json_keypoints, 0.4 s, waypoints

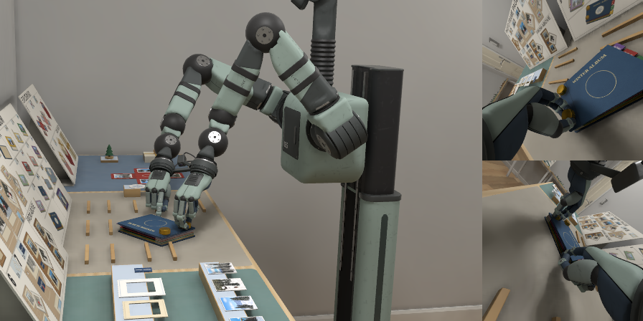R 488 75 6, 6 17 -98, 34 92 18, 0, tips 28 66 79, 24 92 102, 5 34 54, -8 31 49. L 444 235 33, 1 0 -100, -62 -79 0, 10, tips 14 -28 104, 20 -51 105, 5 -50 104, -9 -36 47. Base. Camera 655 1667 469, -22 -96 -19, -97 22 3
{"right": {"points": [480.6, 54.2, 123.6, 484.9, 65.4, 3.8, 491.7, 83.8, 7.4], "thumb": [27.8, 66.0, 79.4], "index": [23.8, 91.5, 102.4], "middle": [4.6, 33.5, 53.8], "ring": [-8.4, 31.4, 49.4]}, "left": {"points": [443.3, 234.7, 153.3, 434.8, 223.0, 33.3, 453.3, 246.4, 33.4], "thumb": [13.7, -28.2, 103.7], "index": [20.0, -50.8, 105.0], "middle": [4.9, -50.4, 104.3], "ring": [-9.0, -35.9, 46.7]}, "base": [0.0, 0.0, 0.000]}

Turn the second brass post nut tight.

{"right": {"points": [480.4, 54.1, 123.8, 484.8, 65.2, 4.0, 491.6, 83.7, 7.6], "thumb": [27.2, 66.7, 79.6], "index": [24.1, 92.2, 102.2], "middle": [4.6, 33.5, 53.7], "ring": [-8.4, 31.4, 49.3]}, "left": {"points": [443.7, 234.8, 152.8, 437.5, 227.5, 32.7, 451.1, 242.2, 32.8], "thumb": [14.9, -46.7, 96.6], "index": [18.0, -40.2, 101.1], "middle": [4.8, -40.4, 101.2], "ring": [-9.1, -35.9, 46.6]}, "base": [0.0, -0.1, 0.000]}
